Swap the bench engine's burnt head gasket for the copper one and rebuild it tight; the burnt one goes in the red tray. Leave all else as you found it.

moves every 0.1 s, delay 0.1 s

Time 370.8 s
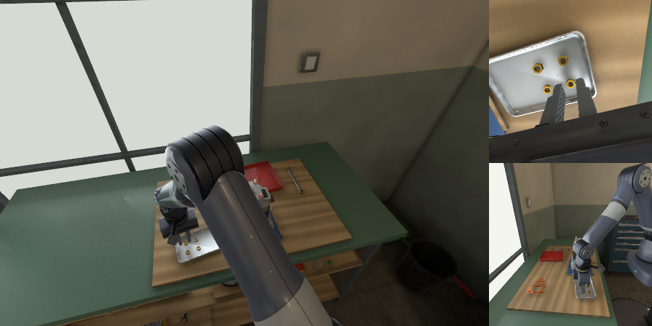C541 R449678355500600500407500462019e486555314

R515451504500527500540
R523449506500530500540
R531451508500530500540
R536454511500530500540
R538456511500530499540
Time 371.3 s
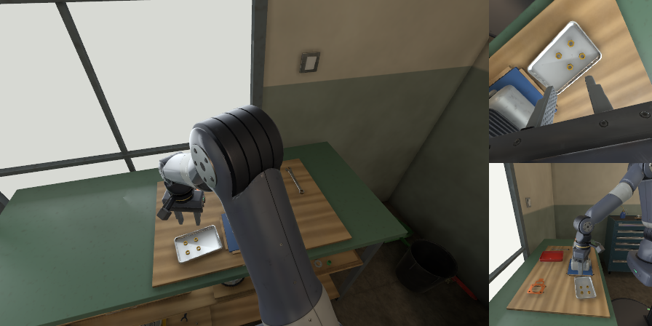C541 R458653358499600500401499511049e500542305

R539457511500530499535
R539458511500530500500
R542462512500530500500
R548469514500531499500
R550481515500531499500
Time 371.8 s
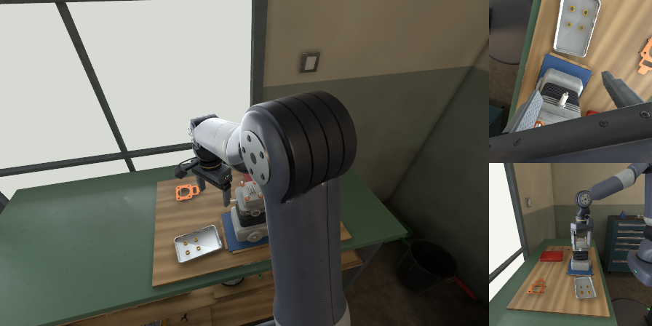C541 R482628365499600500427499568093e517533296

R552491516500530500500
R545503513500527500500
R532515509500524499500
R518523505500518499500
R507525502
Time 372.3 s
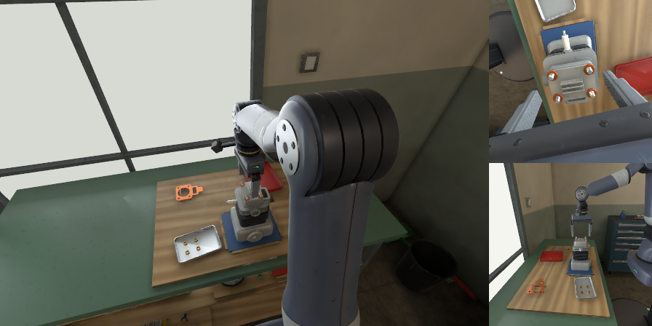C541 R505629373500600500471500596093e523534299

R502523500
R500519499
R500512499
hold
hold
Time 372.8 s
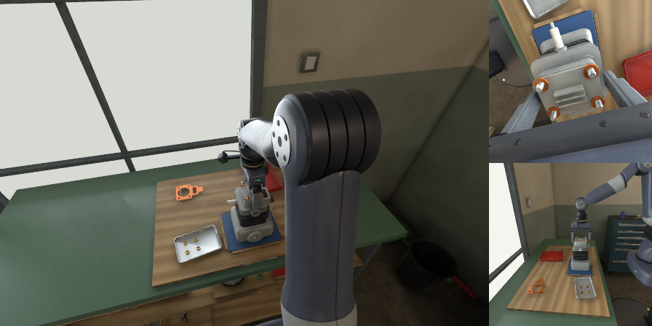C541 R506639373500600500474500597093e522535303

hold
hold
R500500500500500500460
R501500500500500500460
R501500499500500500460
R501499499500500500460
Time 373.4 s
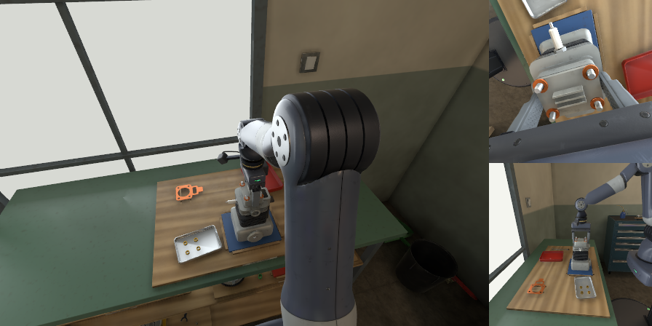C541 R506639373500600500474500597078e522535303

R500499499500500500490
R500499499500500500490
R500498499500500500490
R500493499
R500486499
R501474500
R501466500
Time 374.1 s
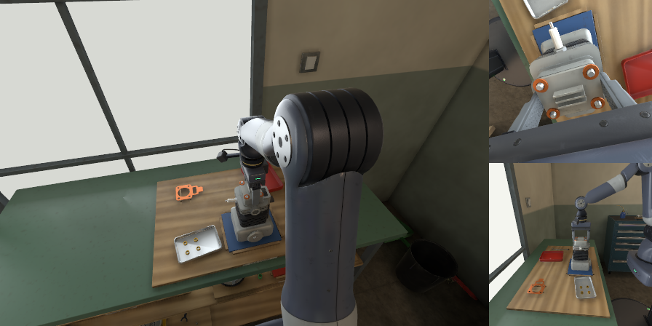C541 R505636373500600499474501597078e522535302

R501458499
R500458499
R500465500
R501474500
R501485499
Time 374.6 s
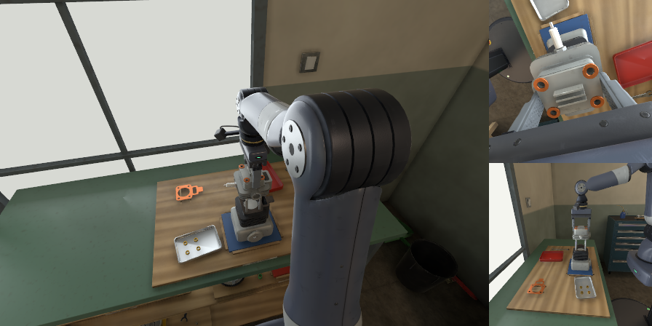C541 R505618373500600500474500597078e524532295

hold
hold
hold
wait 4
R507492500
R515487502
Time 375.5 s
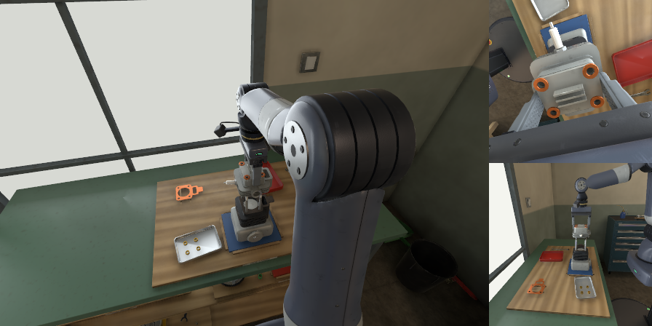C541 R506616373500600500474500597078e524532294

R527488506
R537495508
R548504511
R552512512
R552524512
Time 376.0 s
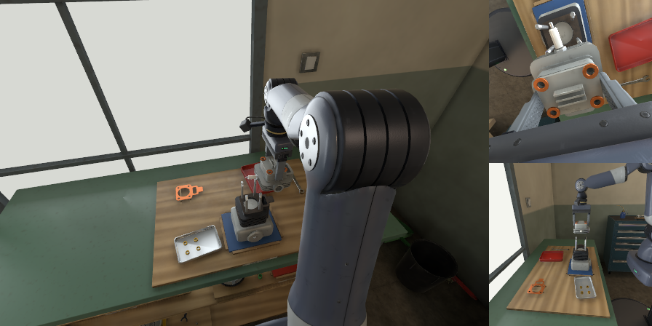C541 R524616378500600500474500597078e529532296

R548535511
R543541509
R541544509
R538544508
R534546507
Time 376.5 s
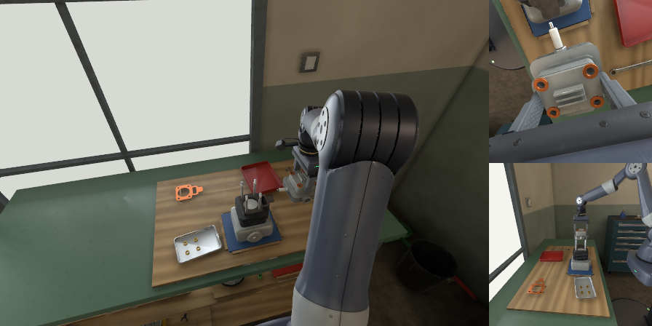C541 R552641385500600500474500597078e539540312

R526548505
R519550504
R511544501
R504535500
R500525499
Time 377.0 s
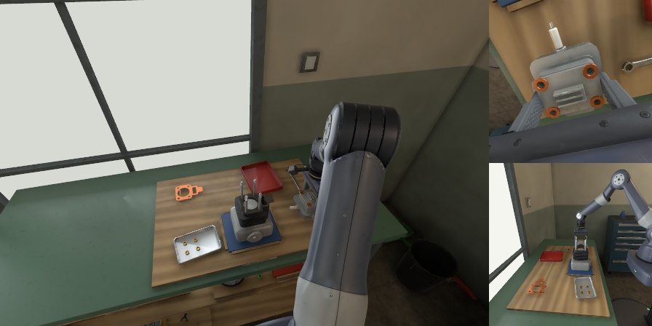C541 R561665387500600500474500597078e545550324

R499516499
R499506498
hold
hold
hold
hold
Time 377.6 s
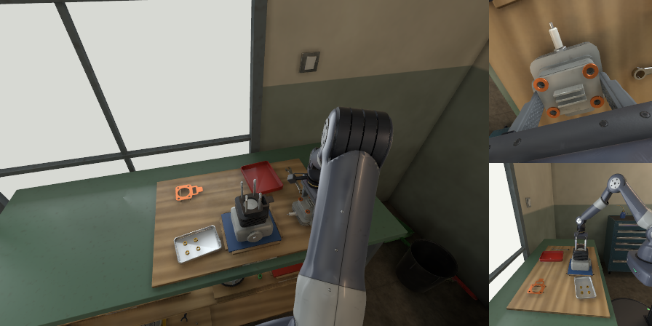C541 R561673387500600500474500597078e546554329

hold
R500495500
R499495500
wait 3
R500497499
R500499499
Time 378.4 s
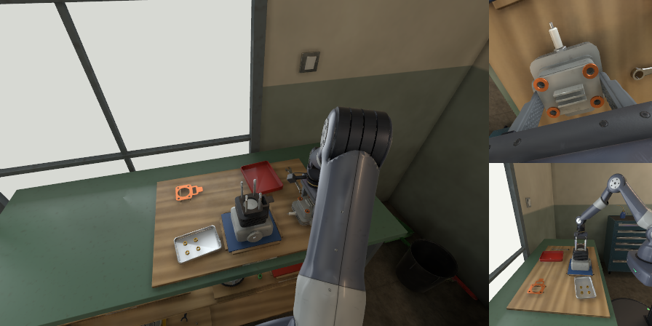C541 R561672387500600500474500597078e546554329

R500501499
R500501498
R500501498
R500503499
R500496499
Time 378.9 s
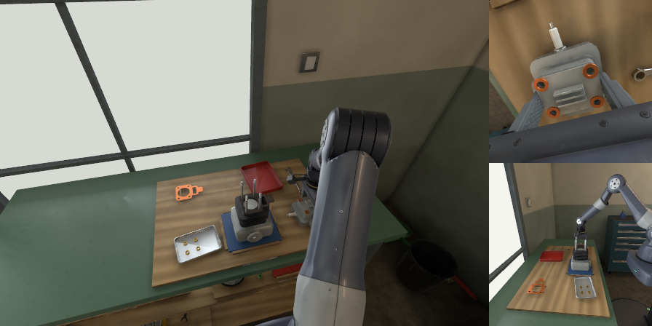C541 R561674387500600501474499597078e546555329

hold
hold
hold
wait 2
R500500499500500500514
hold
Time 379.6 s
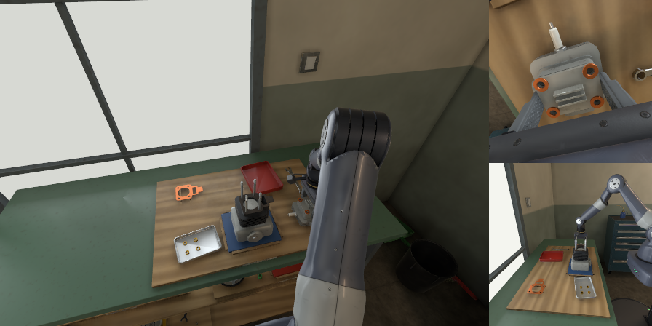C541 R561674387500600500474500597080e546555329

hold
hold
R500491499
R500474499
R496463498
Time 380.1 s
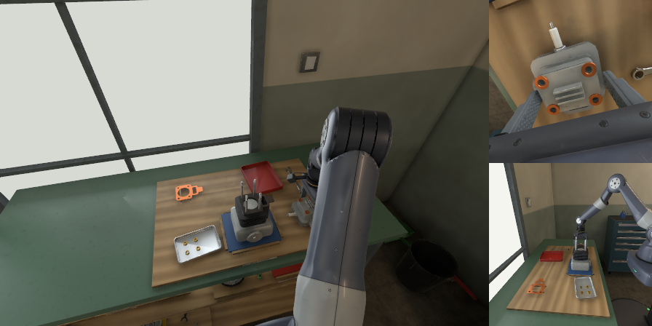C541 R561671387500600500474500597092e546554329

R486465495
R474472492
R461475489
R455478488500500500460
R452477487500500500460
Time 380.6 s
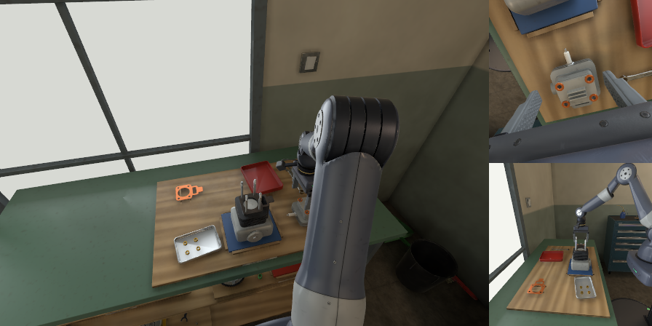C541 R547654384501600500474500597091e539544319

R454478487500500501460
R458480489500500501462
R466487491
R476499493
R487509496
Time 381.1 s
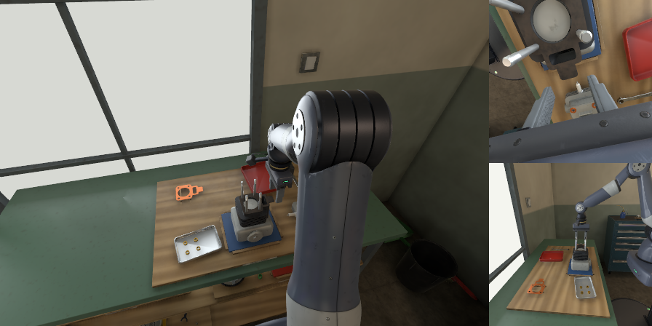C541 R525645378500600500474500597046e529538309

R495513499
R499512499
hold
R501501499
hold
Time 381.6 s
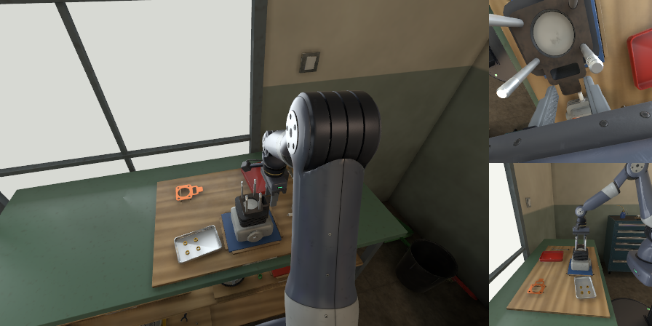C541 R522650377500600500474500597040e528539311

hold
hold
R500499500500500500460
hold
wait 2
R501499499
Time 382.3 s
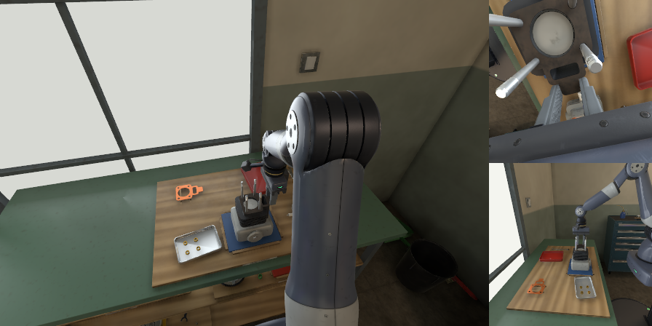C541 R522650377500600500474500597028e528539311

R501494499
R501486499
R500478499
R500472500
R500468500
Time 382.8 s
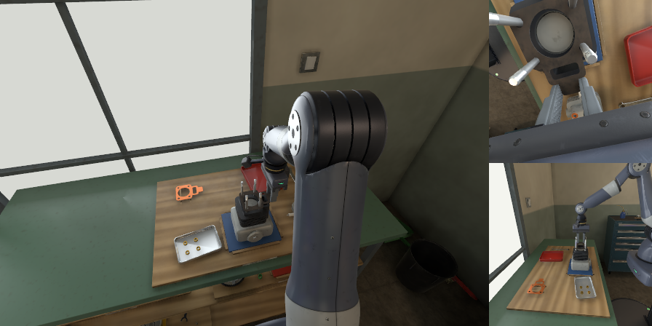C541 R522645377500600500474500597027e528537308

R501468499
R501472499
R500478500
R500487500
hold
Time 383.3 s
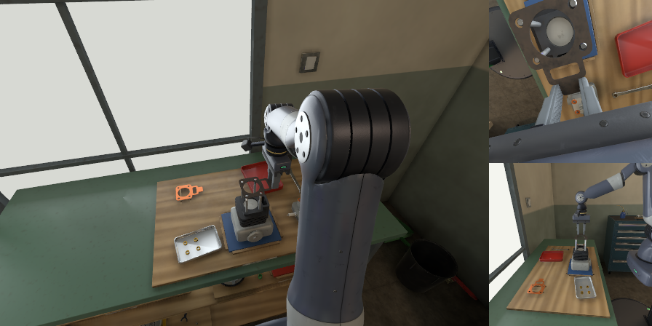C541 R522629377500600500474500597027e528534301

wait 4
R501500500
hold
R501500499
hold
hold
R501492507500507500500
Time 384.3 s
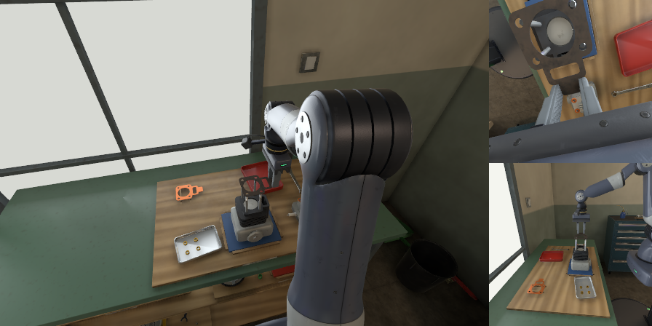C541 R522629377500600500474500597027e528534301

R501487517500513500500
R502491534500518500500
R502500548500523500500
R502514554500526500500
R503527555501528500500
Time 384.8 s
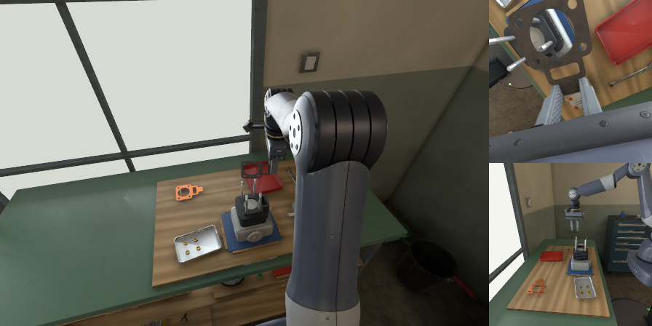C541 R523626391500600499501501600027e528539312

R503536550501528500500
R502543546501528500500
R502549539501528499500
R502554533501529499500
R501556524501529500500
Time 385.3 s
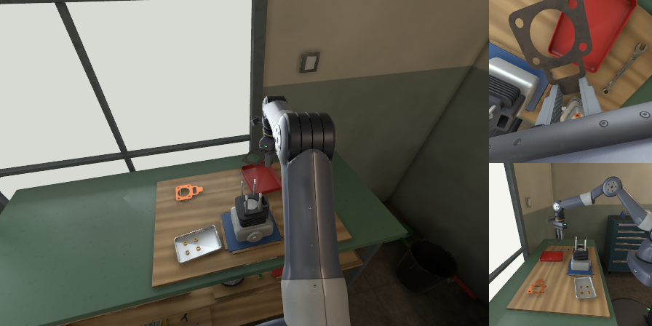C541 R524647418500600499552501585027e528562338

R501558515501528500500
R501551506501523500500
R500542501501518500500
R500530499501510500500
R500521499
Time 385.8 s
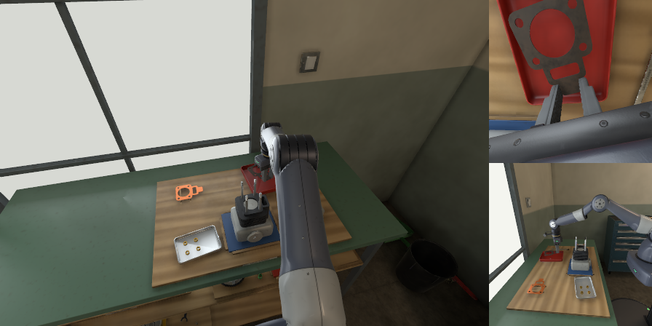C541 R524675426500600499585500552027e527581349

R500515499
R500510499
R500505499
hold
hold
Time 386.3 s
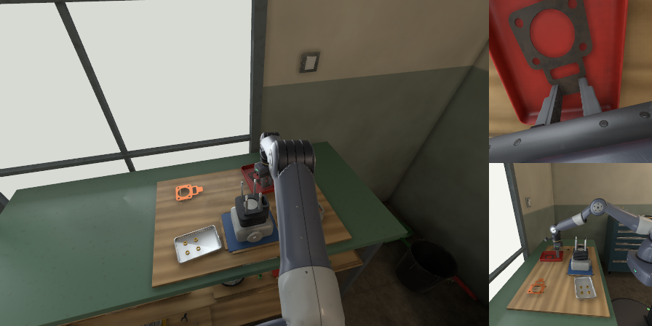C541 R524684426500600500587500550027e527585351

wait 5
R500498499500501500515
hold
hold
hold
R501493499
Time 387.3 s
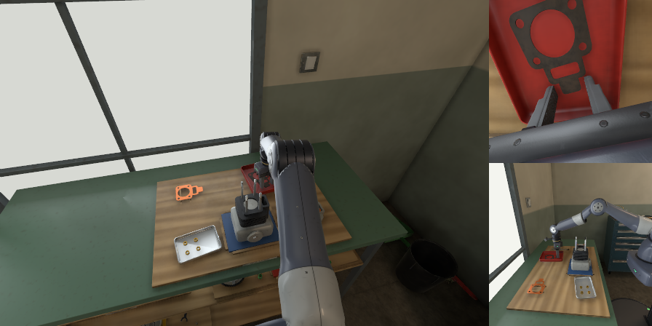C541 R524683426500600500587500549042e527585351

R501481499
R495475499500495500500
R485478498500487500500
R470486496500480500500
R456495495500475500500
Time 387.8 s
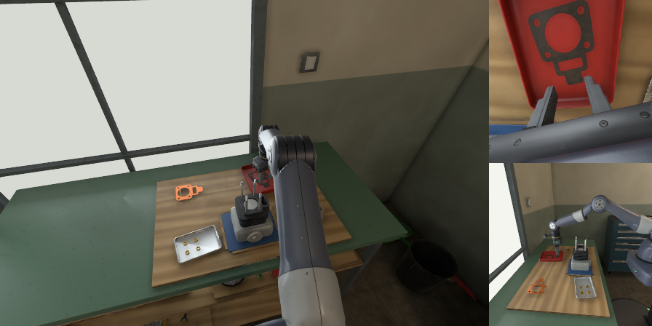C541 R521675425500600500582500557042e526581349

R447500495500472500500
R442501494500471500500
R441501494500471501500
R440501494500470501500
R440502494500470500500
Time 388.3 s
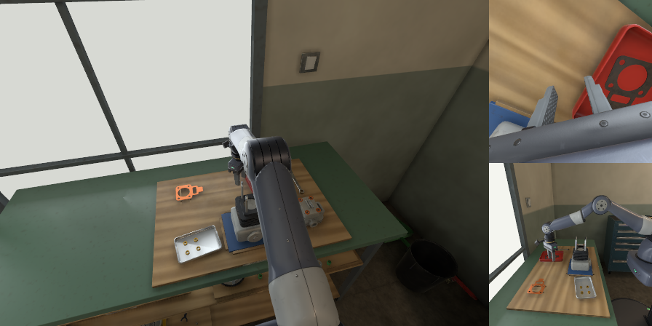C541 R492674422500600500542500591042e511582347

R439501494500470500500
R444501495500472501500
R451501495500475501500
R460501496500480501500
R472500497500486501500
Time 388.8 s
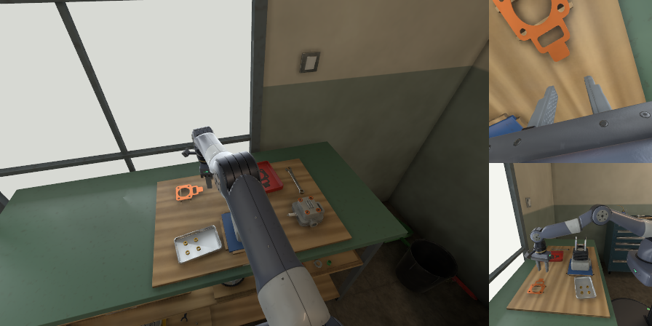C541 R458675419501600500485500599042e492596345

R484500498500492501500
R494499498500497500500
R500499499
hold
hold
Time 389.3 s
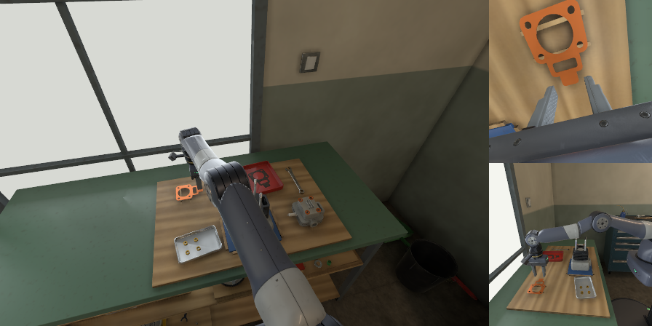C541 R452675418500600500475500597042e490599345

hold
hold
R502499500
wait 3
R502508499
R503517498
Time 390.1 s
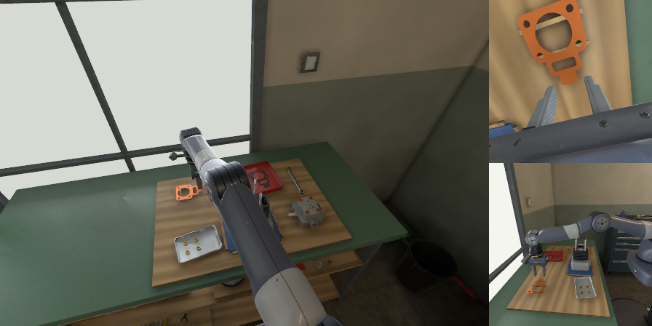C541 R452676419500600500475500597042e490600345

R502518498
R501514498
R501507499
R501501499500500500460
R501499499500500500460
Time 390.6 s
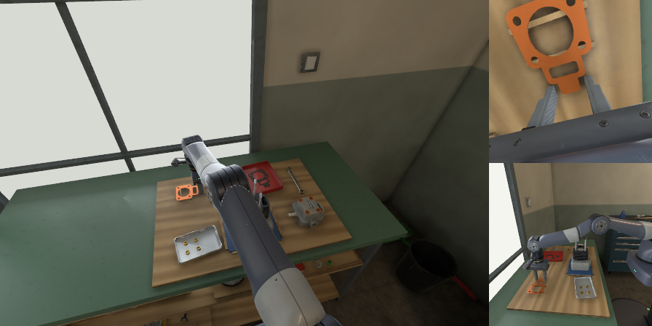C541 R453683418500600500475500597042e490603345

R501499499500500500460
R501499499501500501467
hold
R501499500500500500500
R501497500
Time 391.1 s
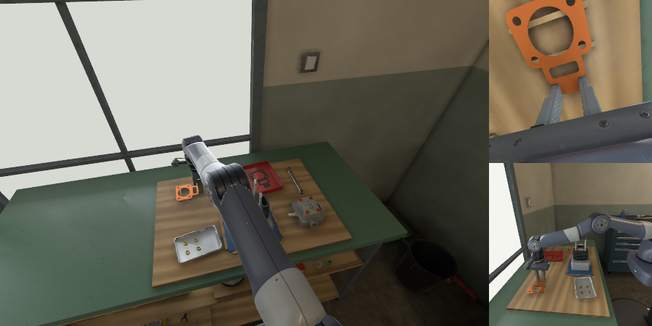C541 R453683418500600500475500597027e490601345

R501488499
R502477498
R510467493
R521461487
R532458481
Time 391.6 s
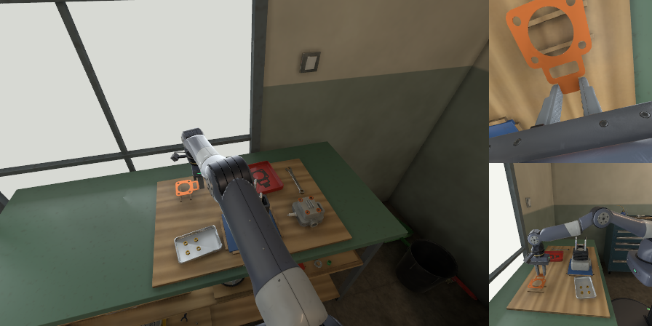C541 R456673416500600500475500597027e492594344

R538459477
R540459476
R541459475
R541460475
R540460476
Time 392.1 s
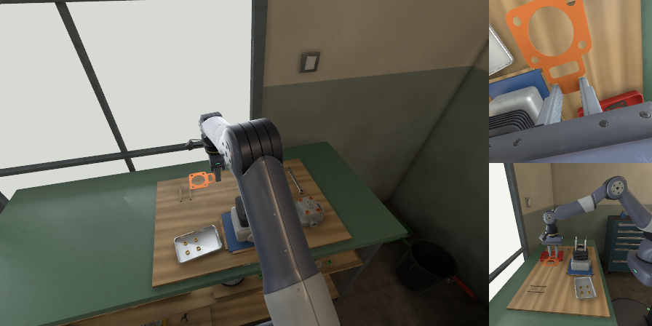C541 R478648403500600501475499597027e507558329

R540459475
R541459475
R542460475
R541463475
R545470473
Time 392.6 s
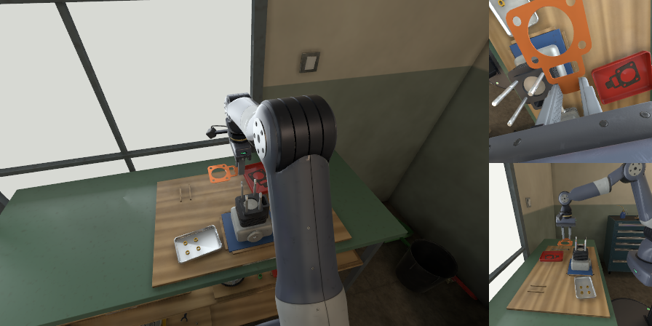C541 R501627390500600501475499597027e520540312

R547481471
R543497474
R537510478
R524515486
R513515492
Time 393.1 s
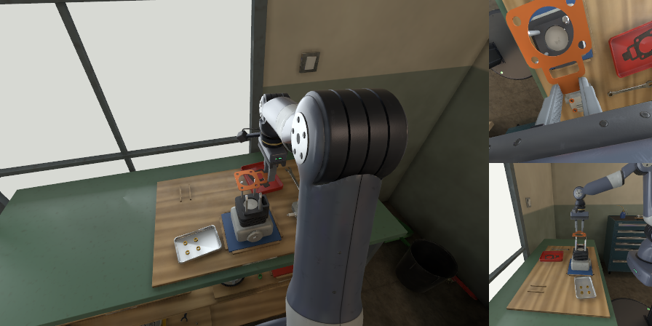C541 R521626379500600500475500597027e527534301

R505509496
hold
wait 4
R500500500
hold
hold
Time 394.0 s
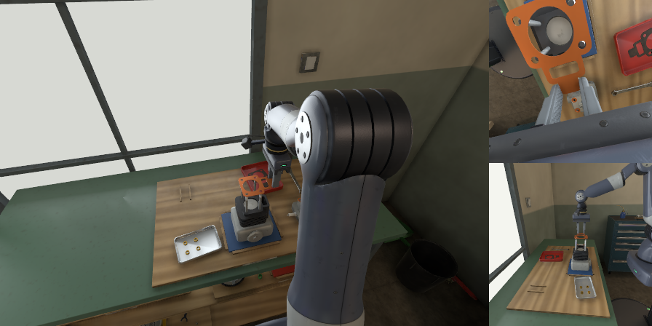C541 R523629377500600500475500597027e528534301

R500500499
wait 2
R501503499
R501507499500500501500
R501508499
R500507499
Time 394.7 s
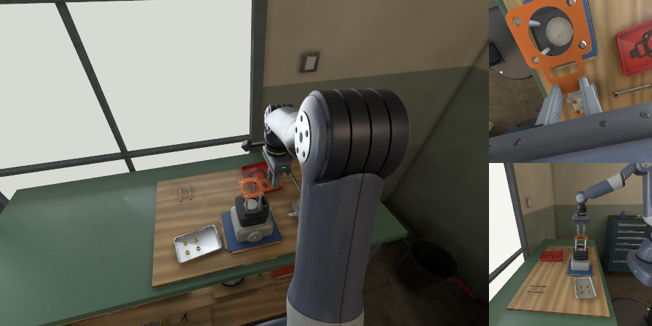C541 R523632377500600500475500597027e528534302

R500504499
hold
hold
R500508499
R500517499
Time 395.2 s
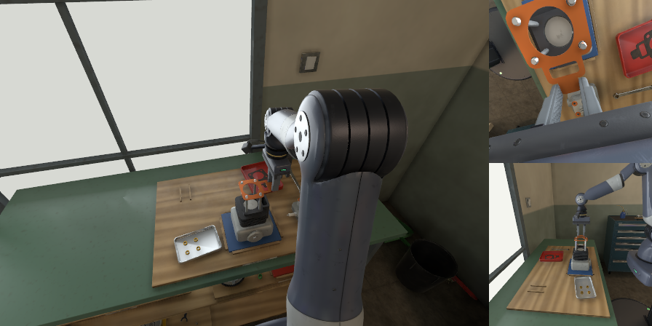C541 R523634377500600500475499597027e528535303

R500521499
R500523500
R500521500
R501521499
R501517499
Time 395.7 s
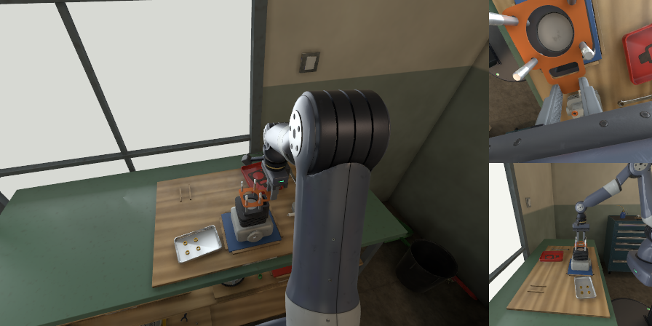C541 R523645377500600500475500597027e528537308

R500512499
R500506499
hold
hold
R500500499500500500515
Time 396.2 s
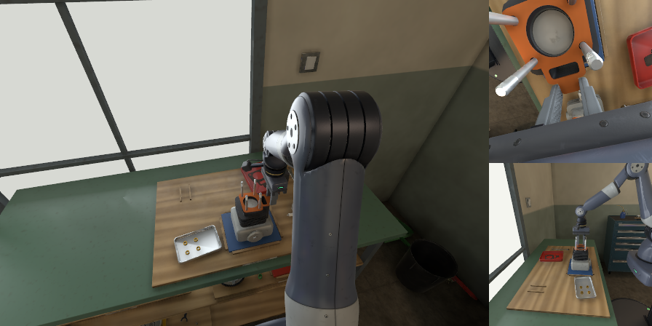C541 R523650377500600500475500597027e528539311

hold
hold
R501499500
hold
hold
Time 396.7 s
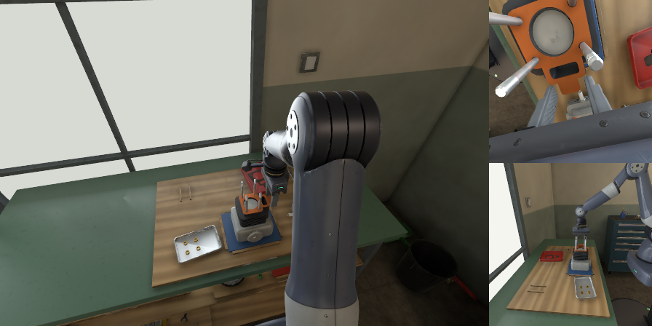C541 R523650377500600500475500597042e528539311

hold
R500494499
R501488499
R508488501
R517493504500500500540
R528505507500500500540
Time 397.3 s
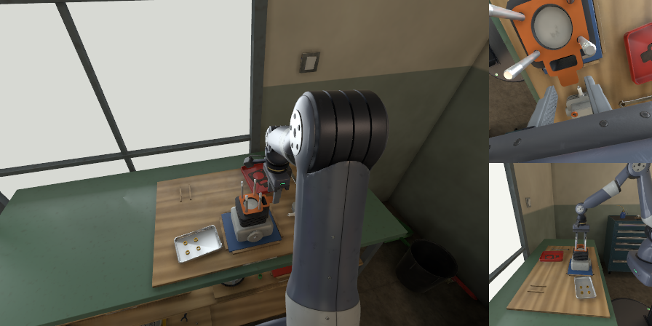C541 R526646378500600500475500597045e529538309

R539516509500500500540
R548524511500500500539
R551526513
R548524512
R543522510
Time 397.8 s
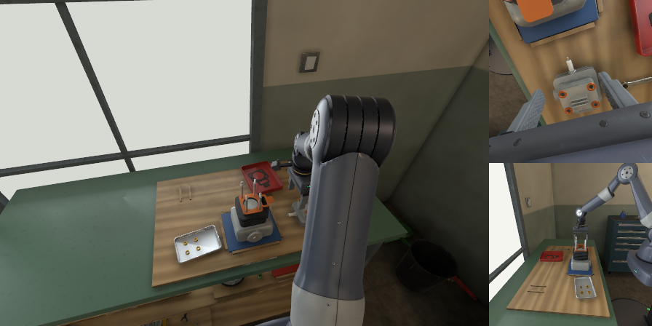C541 R548657384499600500475500597085e537544318

R532516507
R521510504
R510504502
hold
hold
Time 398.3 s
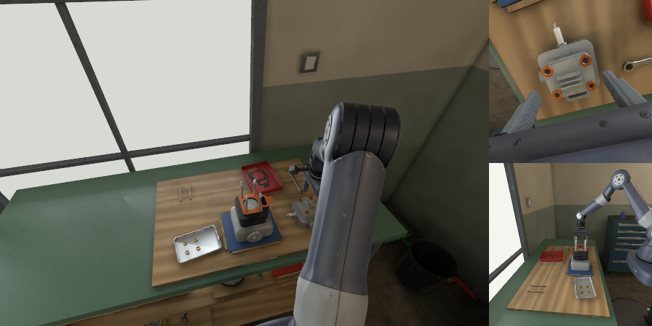C541 R561663387500600500475500597093e545550324

hold
hold
R499508499
R499515499
R499519499
R499518499
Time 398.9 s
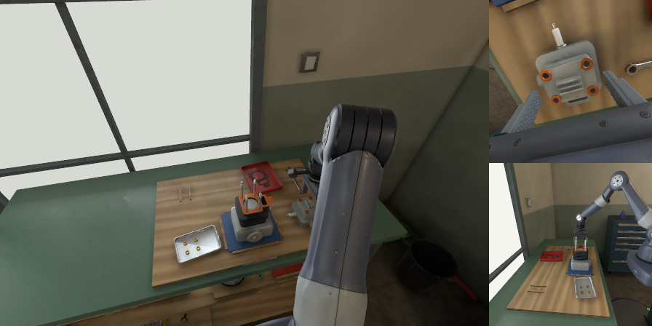C541 R560669387500600500475500597093e546552327

R499516499
R500512499
R500506499
R500502500500500500460
R500499500500500500460
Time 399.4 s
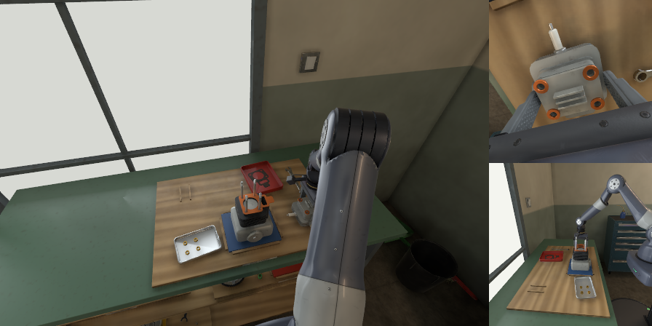C541 R560674387500600500475500597092e546555330

R500499499500500500460
R500499499500500500460
R500498500500500500490
R500494500500500500490
R500488500500500500490
R500477500
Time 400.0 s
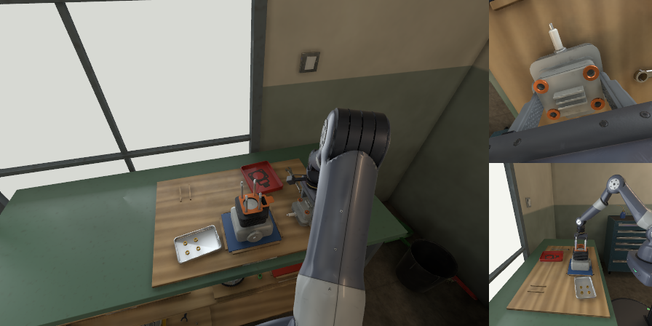C541 R560674387500600500475500597078e546555330

R500468499
R497455498
R493449498
R485445496
R477444494
